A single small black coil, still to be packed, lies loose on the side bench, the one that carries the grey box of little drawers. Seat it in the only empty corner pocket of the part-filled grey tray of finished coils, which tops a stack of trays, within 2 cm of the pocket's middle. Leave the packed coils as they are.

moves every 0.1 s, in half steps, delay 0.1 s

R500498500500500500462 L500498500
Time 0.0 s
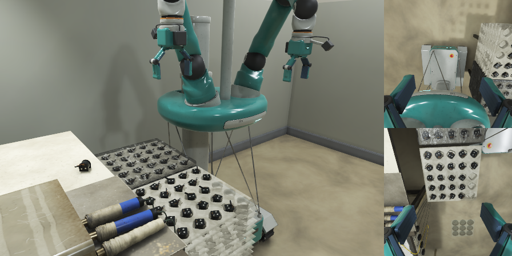C520 R488533445500600500578500562096e478458514 L592542485500600500422500438096e598465554

R482506496500494502500
R454518487500486504500
R426530477500478508500
R408538471502470512500
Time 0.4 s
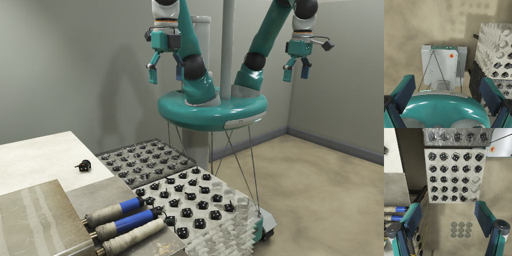C520 R481536443498600500574501567075e478458513 L592542485500600500422500438096e598465554

R400544469502464514500
R396548467502460514500
R396550467504458514500
R396554469506458516500
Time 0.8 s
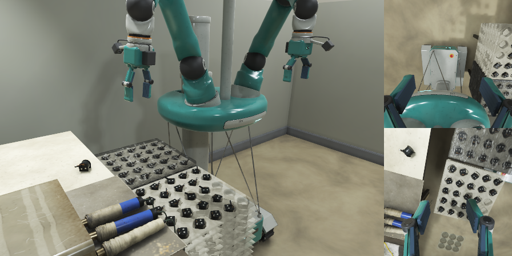C520 R460546436489599501553505585058e477462503 L592542485500600500422500438096e598465554

R400560469506458518500
R402564471506458516500
R410566473508460516500
R418570477508464514500
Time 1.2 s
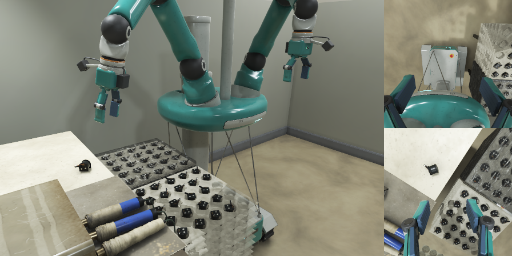C520 R439560430479598501525504597058e471470492 L592542485500600500422500438096e598465554

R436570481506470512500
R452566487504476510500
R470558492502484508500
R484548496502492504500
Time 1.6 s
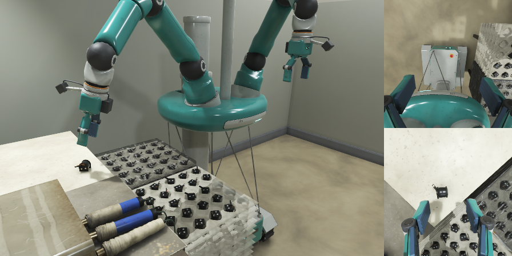C520 R426576426471596501503500600058e465481482 L592542485500600500422500438096e598465554

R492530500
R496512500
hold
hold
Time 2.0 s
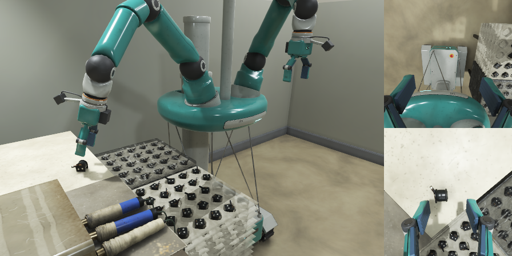C520 R425581426470595501502500600058e464483480 L592542485500600500422500438096e598465554

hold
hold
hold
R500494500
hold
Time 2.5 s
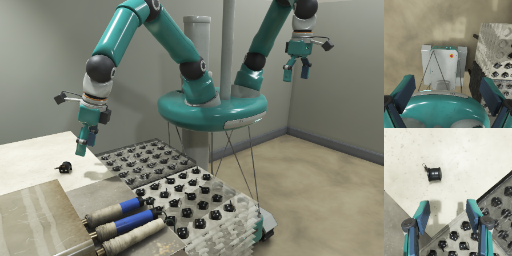C520 R425581426470595501502500600058e464483480 L592542485500600500422500438096e598465554

hold
hold
R478500492500498500500
R456500482498496500500
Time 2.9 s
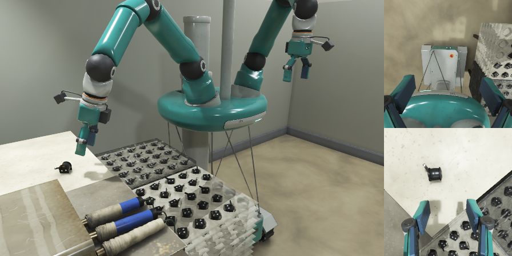C520 R424580426470595501502500600058e464483480 L592542485500600500422500438096e598465554

R448504477498496500500
R450504479500496500500
R462508484500496500500
R472512488
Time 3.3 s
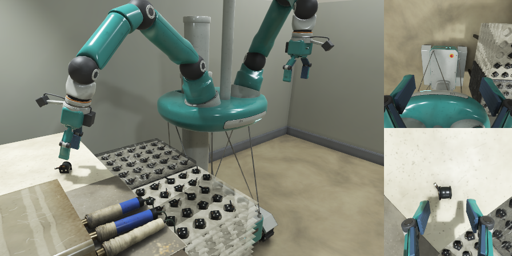C520 R414581421470595500499500600058e460489477 L592542485500600500422500438096e598465554

R486508494
hold
hold
R496512500500498502500
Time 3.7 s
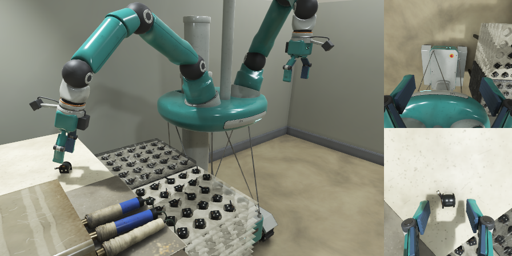C520 R411583420470595499499500600058e458492476 L592542485500600500422500438096e598465554

R494526500
R494528500500498500500
R496520500
R498510500
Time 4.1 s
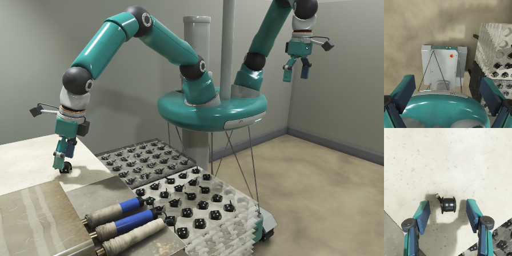C520 R410588420470595499497500600058e457495475 L592542485500600500422500438096e598465554

hold
hold
R500496502500500500460
R500496502500500500460
R500498500500500500460
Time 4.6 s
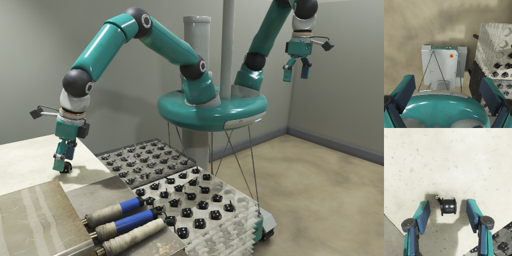C520 R410589420470595499497500600058e457495474 L592542485500600500422500438096e598465554

R500498500500500500460
R500498500500500500460
R500498500500500500472
hold
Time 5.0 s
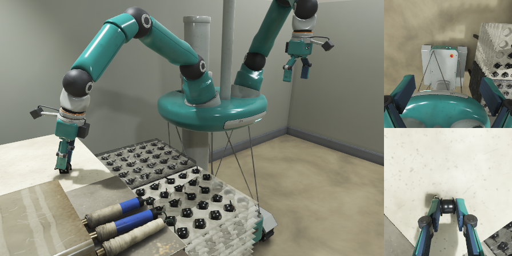C520 R410589420470595499497500600024e457495474 L592542485500600500422500438096e598465554

hold
R500494502
R502478502
R504458502
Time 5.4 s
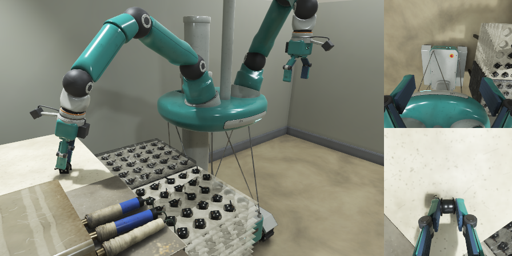C520 R410588420470595499497500600024e457494475 L592542485500600500422500438096e598465554

R508450500
R506454500
R504472500
hold
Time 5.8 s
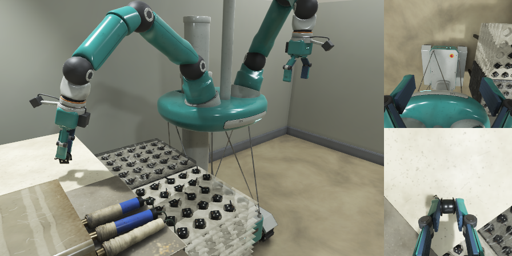C520 R412580420469595499497500600024e459491477 L592542485500600500422500438096e598465554

hold
hold
hold
R534488504500504500500
R570478507500510500500
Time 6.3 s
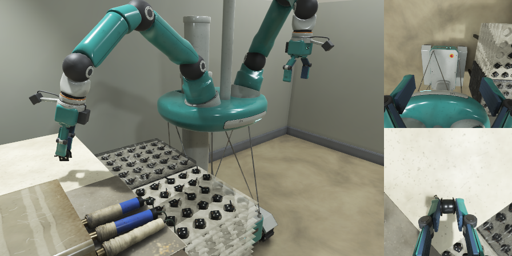C520 R412579420470595499497500600024e459490477 L592542485500600500422500438096e598465554

R602472511500516500500
R618474513500518500500
R626482513500520500500
R630488513500522498500
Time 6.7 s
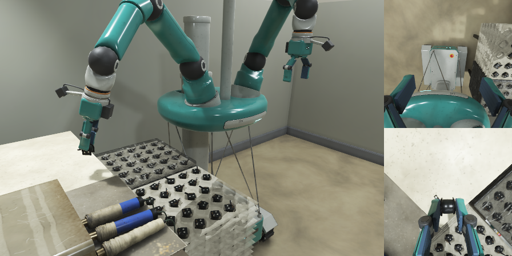C520 R431575422469595502507501600024e467481479 L592542485500600500422500438096e598465554

R632494513500524498500
R632500513502524498500
R630506513502526498500
R630512513500526498500
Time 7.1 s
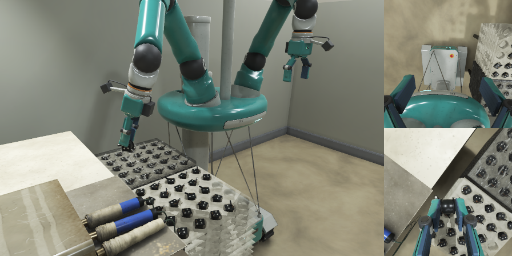C520 R459573424470595506523501597024e477476480 L592542485500600500422500438096e598465554

R632514513500526498500
R632516513500526498500
R630518513500526498500
R628524513500524498500
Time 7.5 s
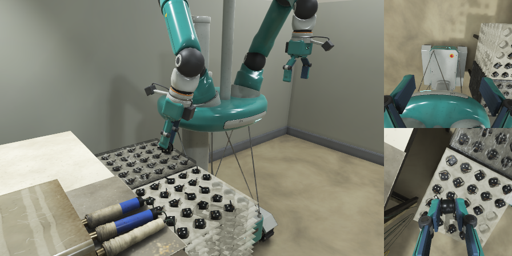C520 R487576427472595512541501591024e487477475 L592542485500600500422500438096e598465554

R626534513502524498500
R622544513500524498500
R616556511500524498500
R610566511500524498500
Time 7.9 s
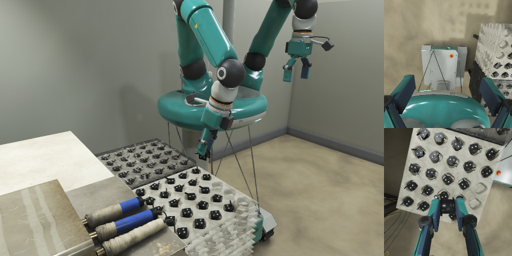C520 R514584429474595517557501582024e500483468 L592542485500600500422500438096e598465554

R598578509500520498500
R584584507498518498500
R564582505498514498500
R548576503500510498500
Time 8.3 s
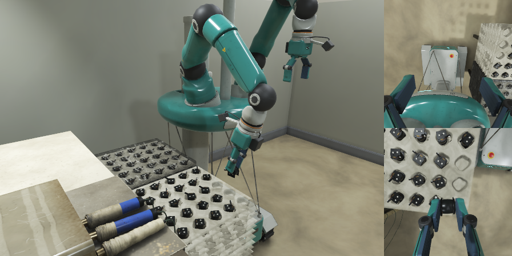C520 R535600431477595521569501572024e514496461 L592542485500600500422500438096e598465554

R532562504500506498500
R520546502
R510524502
hold
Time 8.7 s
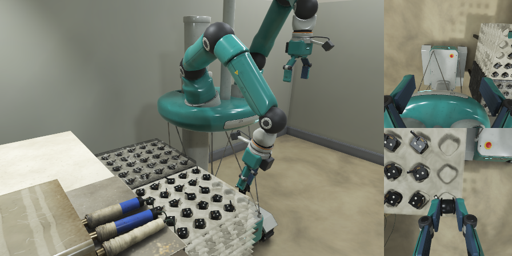C520 R544614432479595522573500569024e521507457 L592542485500600500422500438096e598465554

hold
R498496500
hold
hold
R496514494
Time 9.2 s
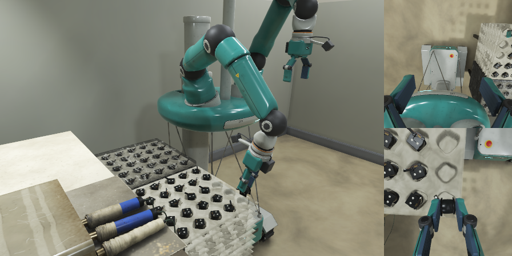C520 R544615432479595522572500569024e521508457 L592542485500600500422500438096e598465554

R494532490
R496538492
R498530498
R500522500
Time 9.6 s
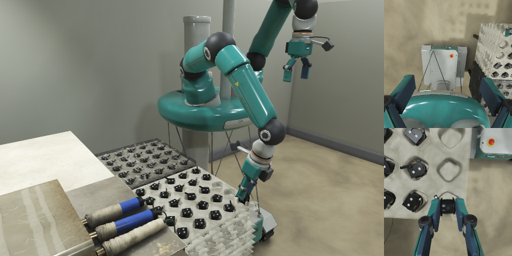C520 R543622430479595522572500569024e522513455 L592542485500600500422500438096e598465554

R500516500
R500508500
hold
R498500500
hold
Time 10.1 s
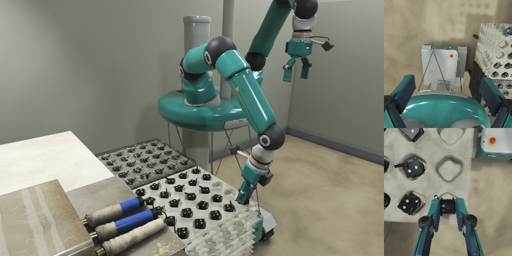C520 R543625431479595522572500569024e522516454 L592542485500600500422500438096e598465554

R498500500500500502511
hold
hold
hold
R500496502
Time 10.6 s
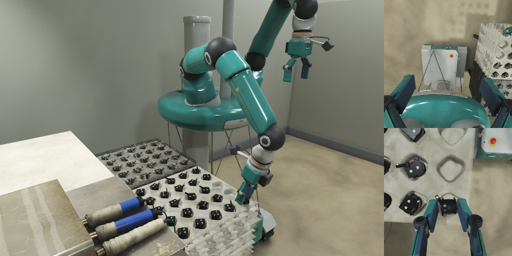C520 R543625430479595522572500569034e522517454 L592542485500600500422500438096e598465554

R500480500
R502460498500500500523
R506436496
R508426494
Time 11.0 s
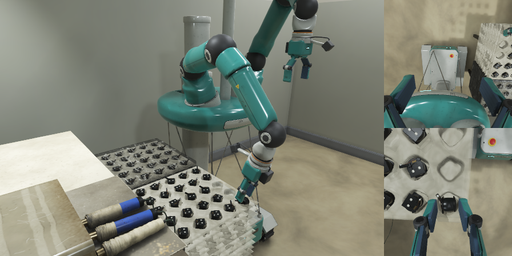C520 R543621430479595522572501569035e522514455 L592542485500600500422500438096e598465554

R510424492
R510430490
R508438490
R506450492
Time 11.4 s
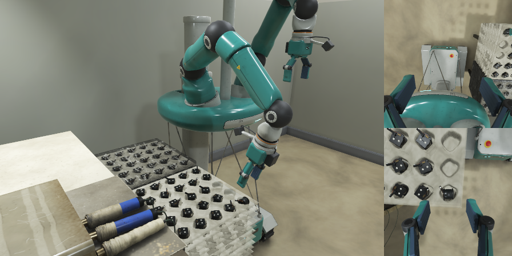C520 R545606428479595522572501569058e522505458 L592542485500600500422500438096e598465554

R504470496
hold
hold
hold
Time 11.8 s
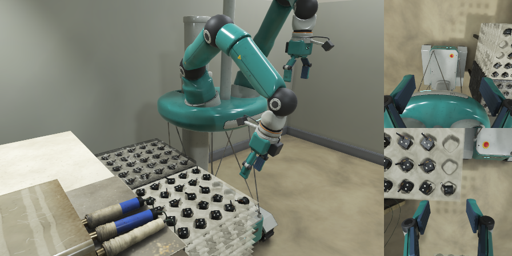C520 R546599427478595522572500569058e521502459 L592542485500600500422500438096e598465554

hold
hold
hold
hold
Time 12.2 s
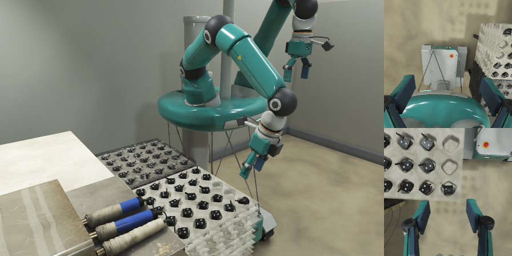C520 R546600427478595522572500569058e521502459 L592542485500600500422500438096e598465554

hold
hold
hold
hold
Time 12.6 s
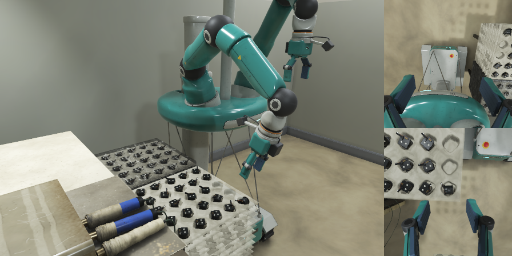C520 R546600427478595522572500569058e521502459 L592542485500600500422500438096e598465554

done
